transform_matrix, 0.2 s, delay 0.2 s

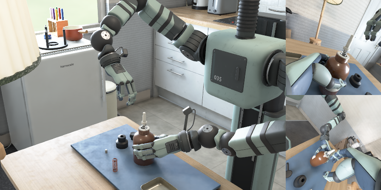R 486 -106 994, 1 6 -100, 0 100 6, 38, tips 13 14 105, 20 64 105, 5 65 105, -8 34 55. L 478 -21 873, 17 -92 -35, -98 -19 0, 60, tips 13 -5 105, 17 -78 105, 3 -78 105, -10 -77 102. Base. Camera 1004 659 1417, -56 -73 -40, -79 61 0
right matrix: -1.000 -0.005 0.007 0.486 -0.004 0.998 0.065 -0.106 -0.008 0.065 -0.998 0.994; gripper: 0.038; thumb: 0.013 0.014 0.105; index: 0.020 0.064 0.105; middle: 0.005 0.065 0.105; ring: -0.008 0.034 0.055
left matrix: 0.063 -0.983 0.174 0.478 -0.340 -0.185 -0.922 -0.021 0.938 -0.001 -0.346 0.873; gripper: 0.060; thumb: 0.013 -0.005 0.105; index: 0.017 -0.078 0.105; middle: 0.003 -0.078 0.105; ring: -0.010 -0.077 0.102
base: 0.000 0.000 0.000

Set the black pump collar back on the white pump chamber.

right matrix: -1.000 -0.003 -0.006 0.489 -0.003 1.000 0.030 -0.133 0.006 0.030 -1.000 0.916
left matrix: 0.066 -0.983 0.173 0.478 -0.338 -0.185 -0.923 -0.021 0.939 0.003 -0.344 0.873; gripper: 0.045; thumb: 0.014 -0.038 0.100; index: 0.016 -0.062 0.105; middle: 0.003 -0.067 0.104; ring: -0.010 -0.072 0.102
